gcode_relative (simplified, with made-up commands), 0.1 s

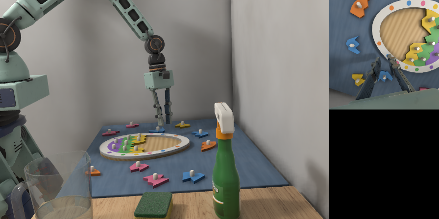R 532 125 72, 7 -11 -99, -81 -58 1, 25. Base. Camera 542 -1088 373, -1 98 -21, 100 -1 -6

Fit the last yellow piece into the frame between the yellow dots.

G91 G1 X14.2 Y25.1 Z-0.1 A0.8 B1.3 C11.7 S24.9
